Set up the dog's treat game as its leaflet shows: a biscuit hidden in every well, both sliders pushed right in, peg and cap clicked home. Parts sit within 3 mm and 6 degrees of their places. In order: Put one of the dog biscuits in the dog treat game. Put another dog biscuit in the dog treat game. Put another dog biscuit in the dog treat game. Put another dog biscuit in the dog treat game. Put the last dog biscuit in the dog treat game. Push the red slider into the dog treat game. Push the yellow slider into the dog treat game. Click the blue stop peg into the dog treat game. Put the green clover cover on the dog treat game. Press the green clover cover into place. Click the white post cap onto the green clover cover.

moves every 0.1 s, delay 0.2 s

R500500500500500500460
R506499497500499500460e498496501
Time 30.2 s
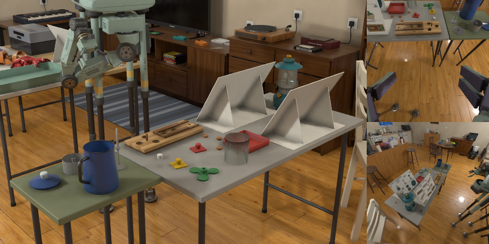C522 R393667860541574447422498438120e343702925

R515497494499498499460e495489503
R526494490498496498460e491479507
R535492486498494497460e491476498
R541491484498493496460e495480480
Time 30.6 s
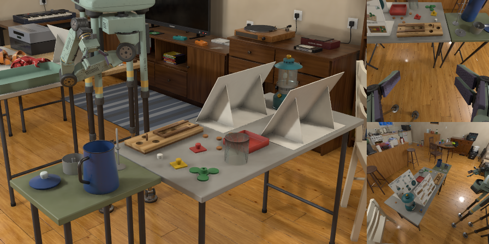C522 R398666858543573447423498436104e342700926

R546490484498493495460
R548490486497493495464
R548490488497492496500
R549490489497492496500
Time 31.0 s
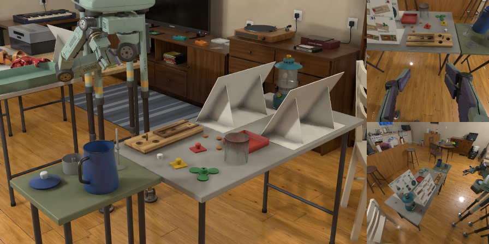C522 R416662851552570450430501428068e339690919

R550490491497493495500
R550490493497493495500
R550490495497492495500
R550490496497492495500
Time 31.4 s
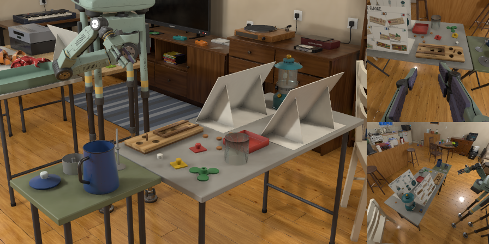C522 R437658847561565454439501421046e340683903

R549490498497492495500
R551490500497492495500
R551490502497492495500
R550491503497492495500
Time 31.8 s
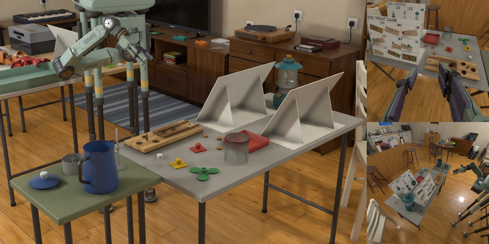C522 R459654845570559459449502414046e346676886

R550491504497492495500
R548491506497492496500
R547492507498493496500
R541493507498494496500
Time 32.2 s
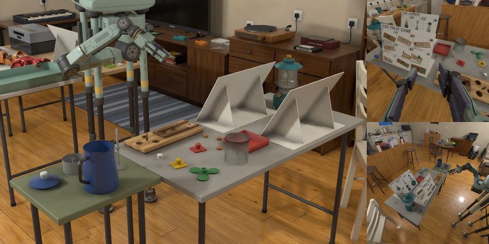C522 R480650847577553466459501409046e356669870

R532494506498495496500
R519496504
hold
hold
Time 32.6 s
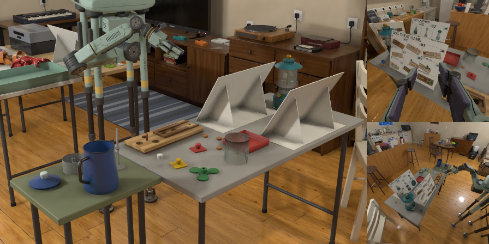C522 R496648849582549471467500406046e367663859

hold
hold
B501499501
B504495506
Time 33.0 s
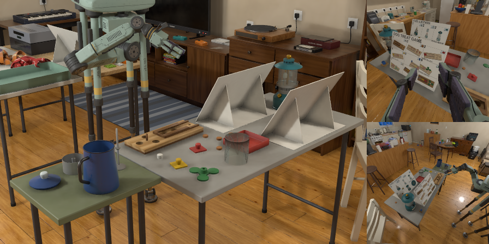C522 R497647849582549471467500406046e368663858

B510488514
B517481523
B523474532
R500501499500499500500 B528468538
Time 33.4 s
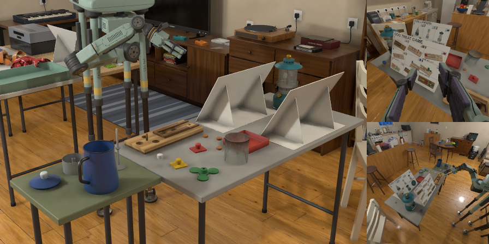C522 R499647849583549473470500405046e369663855

B532464543
B533463544
R501500500 B533463545
B531466543
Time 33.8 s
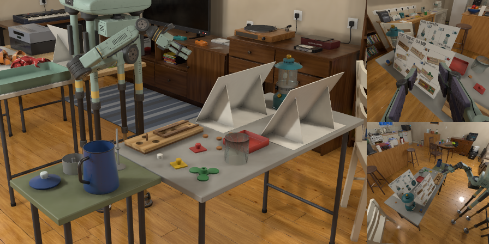C522 R506647843586548484482500402046e377663836

B528468540
B524473532
B519479525
B512487516
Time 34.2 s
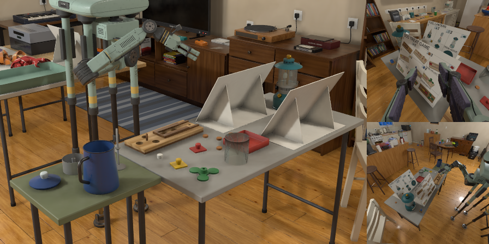C522 R515647839587549495494500400046e388663815

B505494508
hold
hold
hold
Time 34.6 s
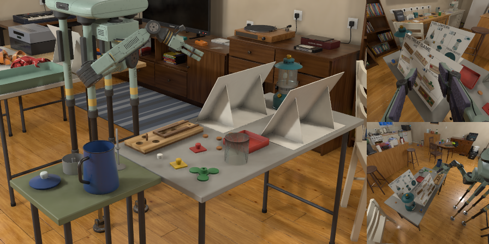C522 R519647838587549499499500400046e394663807

hold
hold
R505500491500498500500
R511500481500495501500
R517500472500493502500
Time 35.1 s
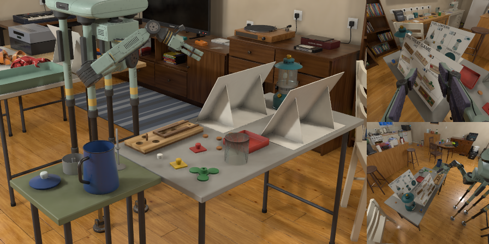C522 R519647838587548499498500400046e394663807

R522500465499492502500
R524501460499491501500
R526501457500490501500
R525501457500490502500
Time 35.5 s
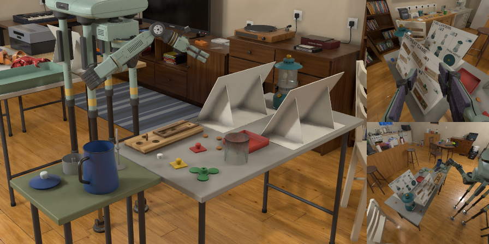C522 R525647827586550507508500400046e400667805

R526501457499489502500
R525502458498488502500
R525504457498487502500
R525506458499488502500
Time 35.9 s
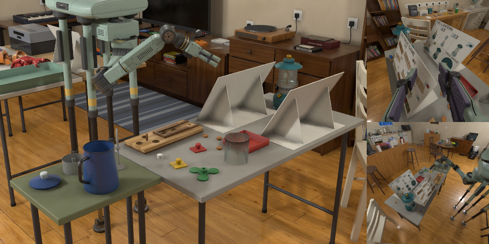C522 R536647808582553521525500403046e413669802

R524510461499489502500
R519520470499491502500
R512530479499493501500
R506531489499495501500
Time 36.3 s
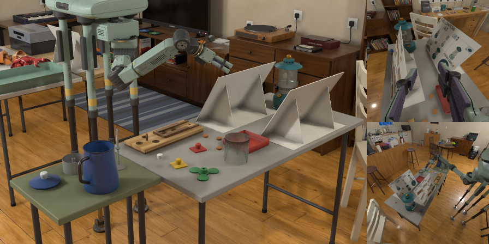C522 R547650790575556536543500410046e432665801

R502526496499496501500
R500514500
hold
hold
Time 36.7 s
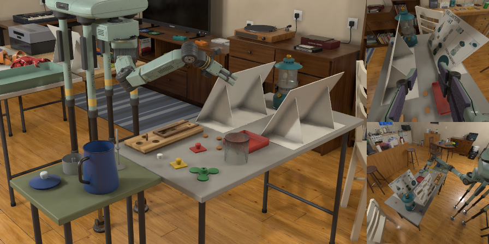C522 R550662784570557543552500414046e439668802

hold
R498509502499500501492
R497519505498500503500
R499530506496499506500
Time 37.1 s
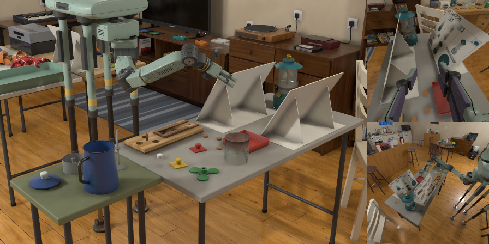C522 R550664784570557542552500414046e439668802

R502536506494498509500
R504543506492497511500
R505548505491497513500
R505551505491497513500
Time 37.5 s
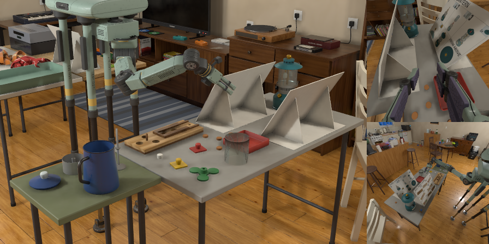C522 R550675786564565540553500415038e438671802

R505549504492498512500
R506550505492498511500
R507550505492497511500
R506546504493498510500
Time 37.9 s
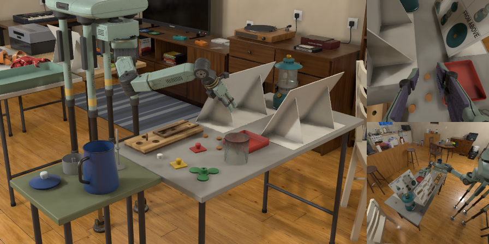C522 R552697788549580533556499417038e442673803

R505541503494498509500
R504530503495499506500
R503520502497500503500
R501509501499500502500
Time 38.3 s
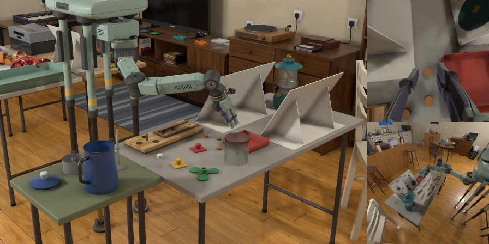C522 R555717790535590526560500420038e449675805

hold
R500500500
hold
hold
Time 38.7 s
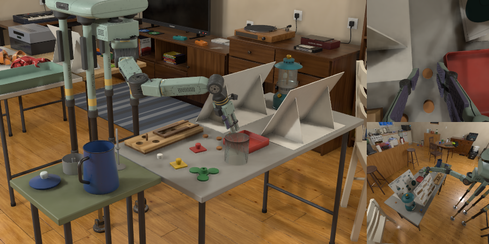C522 R556722791532592524560500420038e451676806

R500502500
R500505501
R500506501500500499500
R500506500e499509501
R500505500e501507501
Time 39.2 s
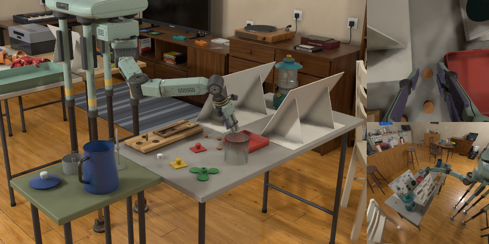C522 R556723791532592524560500420038e451677806

R501506501
R501506501
R500506500
R500505500
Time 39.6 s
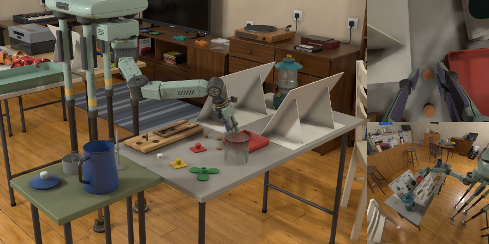C522 R556726791533591524560500420038e451680806

R500500500
hold
hold
hold
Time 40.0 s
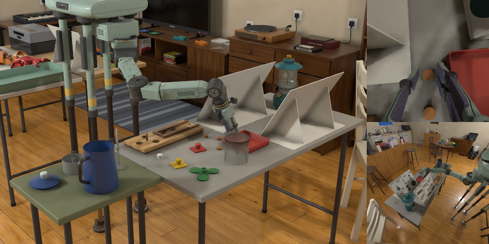C522 R556727791533591524560499420038e450680806

hold
hold
R500500500500500500480
hold
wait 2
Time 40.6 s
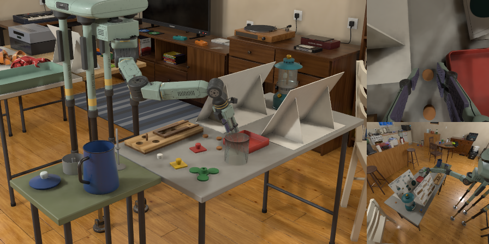C522 R556727791533591524560500420036e451680806

hold
hold
hold
R500500500500500500494
hold
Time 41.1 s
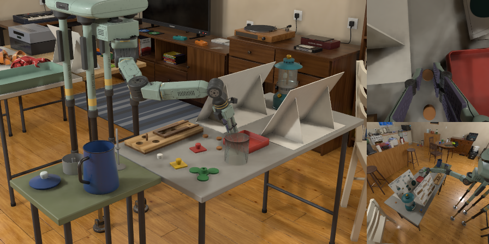C522 R556727791533591524560500420023e451680806

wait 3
R498489497500502500500
R496477494500506500500
R489466489500510500500
R480464486500513500500
R468473483500514500500
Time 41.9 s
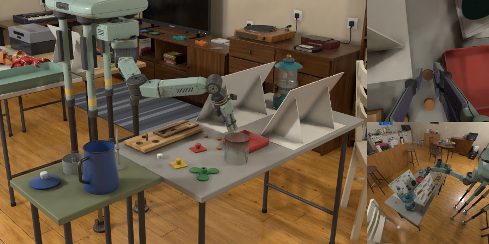C522 R554720790534591522555499416023e449678805

R461483483501513500500
R463491485501514500500
R466495487501517500500
R465497488500518501500
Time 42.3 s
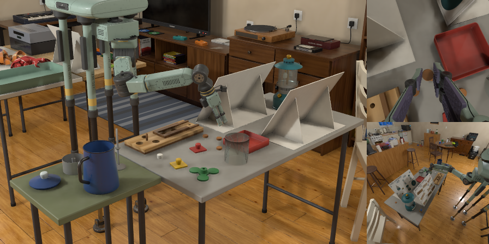C522 R540709782539591514536499407023e435673802

R462498488500518501500
R458498486500519500500
R455499485501519500500e459505506
R451499484501518501500e458506509
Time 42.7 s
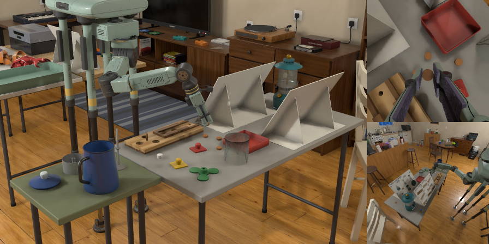C522 R524708777541591503509499400023e418673802

R450500484501518501500
R451500484500519500500
R453501485500519500500
R458501486500518501500
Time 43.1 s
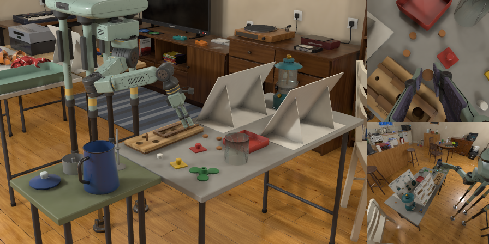C522 R503708770540591492480500402023e399676806

R461502487500518501500
R465502489501518500500
R466503489501518500500
R466507489500513501500
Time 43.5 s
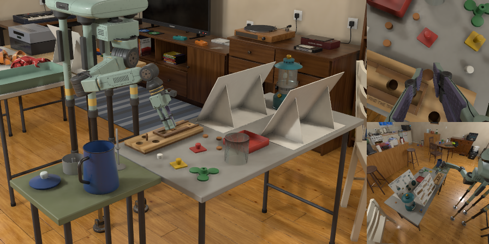C522 R485708765536591481454499411023e384676812

R465512489500509501500
R478516493500506500500
R491517497500504500500
R500512500500502501500
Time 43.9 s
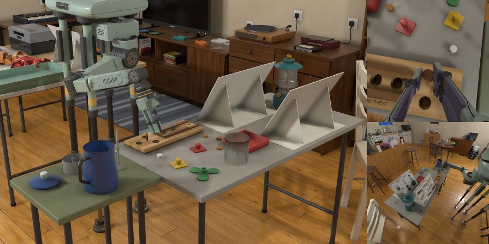C522 R470712760532591475439500421023e375678818

hold
hold
hold
R500504501
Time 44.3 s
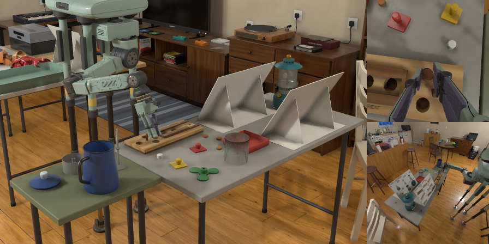C522 R470716760531591474437499423023e374680819

R500509502500500499500e499510503
R500511502
R501509501500500500510
R501505500500500500509
R500501500
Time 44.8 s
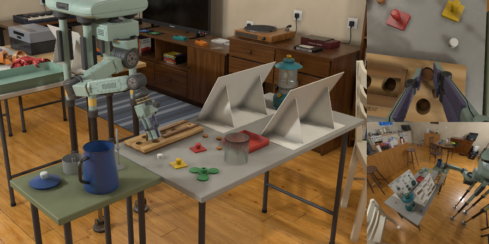C522 R470719761532591474437500423023e373683820

hold
hold
hold
R500489500
